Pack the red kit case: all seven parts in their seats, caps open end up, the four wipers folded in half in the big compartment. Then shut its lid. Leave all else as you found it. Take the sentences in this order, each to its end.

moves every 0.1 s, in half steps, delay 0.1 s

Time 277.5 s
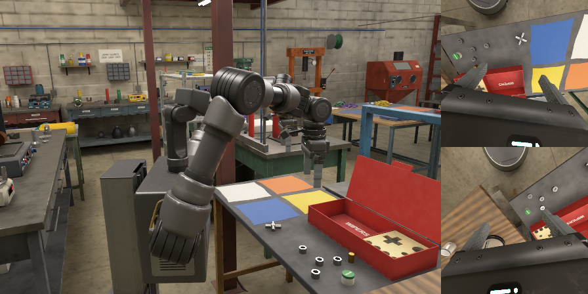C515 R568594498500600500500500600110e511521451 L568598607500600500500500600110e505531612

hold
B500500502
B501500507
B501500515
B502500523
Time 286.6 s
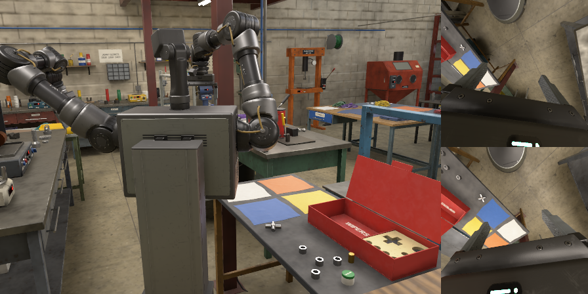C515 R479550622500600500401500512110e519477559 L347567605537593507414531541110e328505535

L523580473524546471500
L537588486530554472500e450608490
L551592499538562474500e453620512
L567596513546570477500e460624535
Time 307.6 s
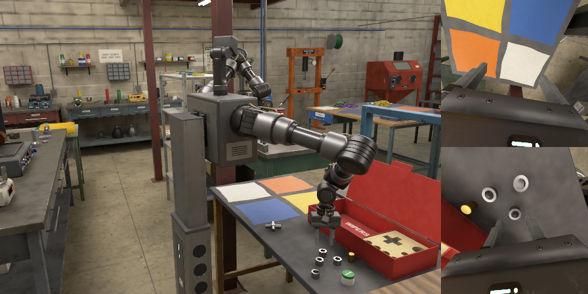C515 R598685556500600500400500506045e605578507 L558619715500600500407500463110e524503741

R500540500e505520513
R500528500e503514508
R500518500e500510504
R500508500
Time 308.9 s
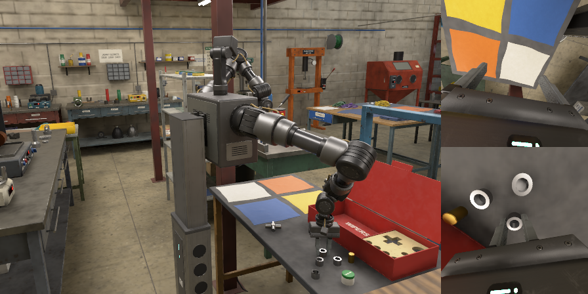C515 R598694556500600500400500506029e606583510 L558619715500600500407500463110e524503741

hold
R500494500
R500486500
R500480500
R498480499
R500482500
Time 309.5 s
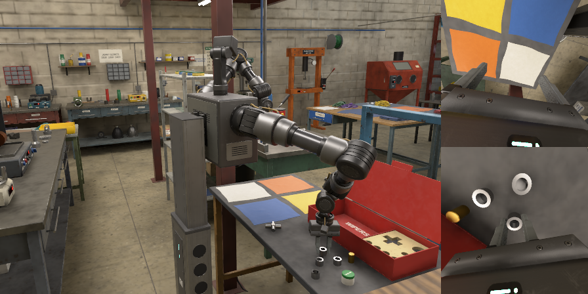C515 R598692556500600500400500506029e606582509 L558619715500600500407500463110e524503741

R500486500
R500492500
hold
hold
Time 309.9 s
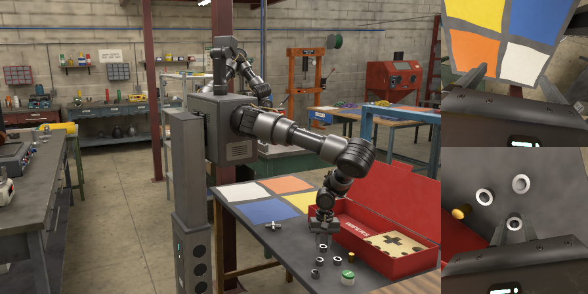C515 R598689556500600500400500506029e606580508 L558619715500600500407500463110e524503741

R505484498
R511468494
R520452489
R526444486
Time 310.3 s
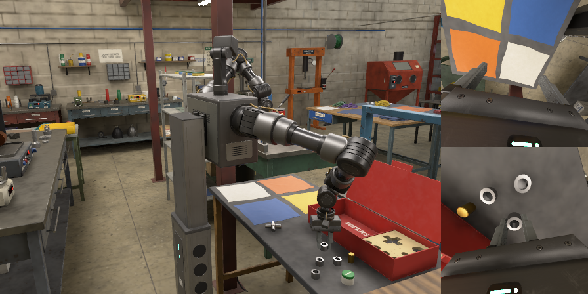C515 R599686556500600500400500506029e605578507 L558619715500600500407500463110e524503741

R537444482
R544448476
R549456470
R553462467
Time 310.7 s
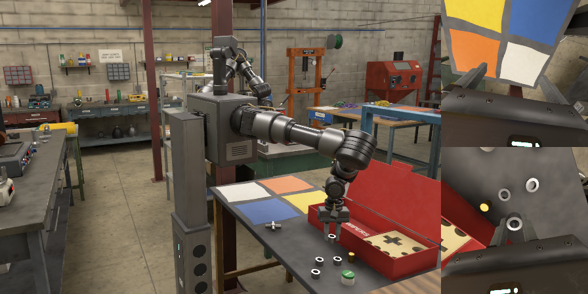C515 R606675552500600500400500506029e602571501 L558619715500600500407500463110e524503741

R555470466
R558474465
R560480464e494484493
R559486463e497488497
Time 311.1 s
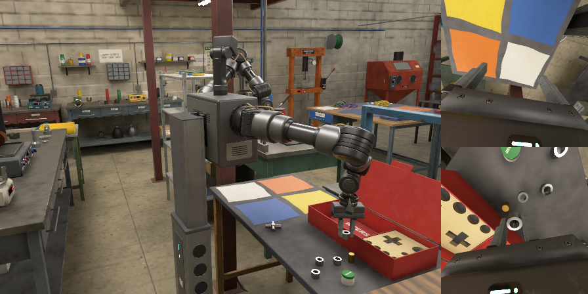C515 R618668545499600500400499506029e598567497 L558619715500600500407500463110e524503741

R560492464e502490501
R561498462
R561500462
R561500462
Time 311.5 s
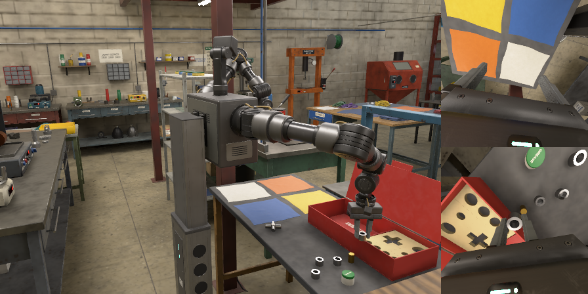C515 R630667538499600500400499506029e598565497 L558619715500600500407500463110e524503741

R561500462
R563502463
R560506464
R557510467
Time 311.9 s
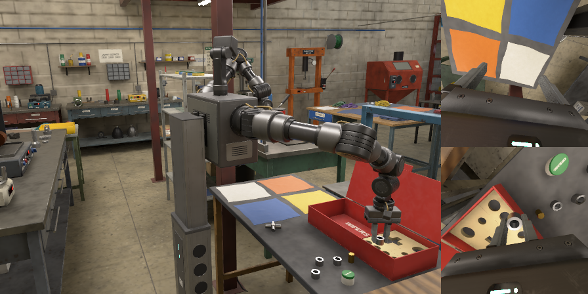C515 R643667530499600500400499506029e601565500 L558619715500600500407500463110e524503741

R542524475
R526536486
R512536492
R506526496
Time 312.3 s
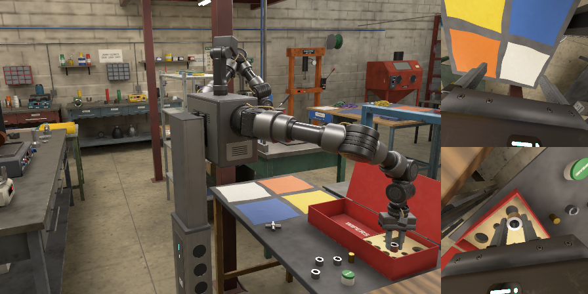C515 R652672525499600500400499506029e605568505 L558619715500600500407500463110e524503741

R503514499
R500504500
hold
hold
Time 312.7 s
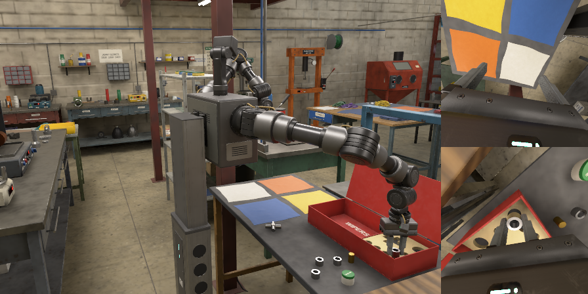C515 R653676524500600500400500506029e606570507 L558619715500600500407500463110e524503741

hold
R500504500
R500508500
R500514500
R500516500
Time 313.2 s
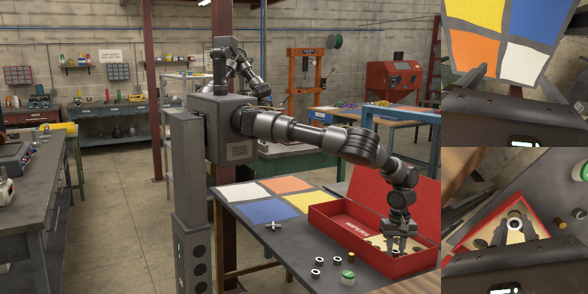C515 R653677524500600500400500506029e606571507 L558619715500600500407500463110e524503741

R500516500
R498512499
R498508499
R500506500
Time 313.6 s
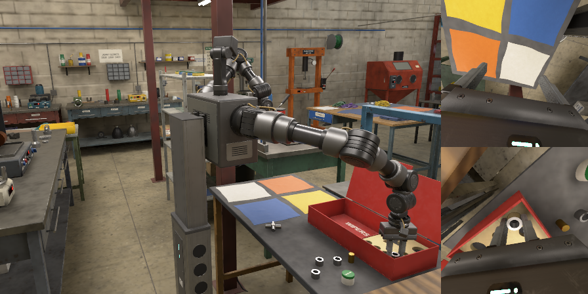C515 R653680524499600500400499506029e607572508 L558619715500600500407500463110e524503741

hold
hold
hold
R498500499500500500510
hold
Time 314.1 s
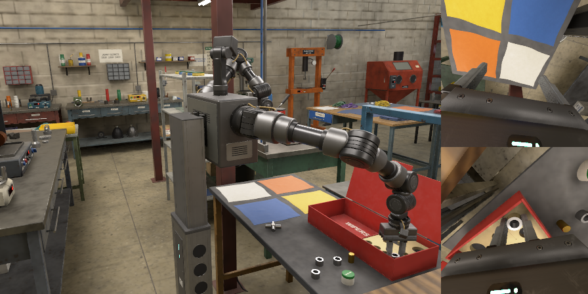C515 R653681524500600500400500506029e607573508 L558619715500600500407500463110e524503741

hold
R500500500
hold
hold
R500480500e500486496
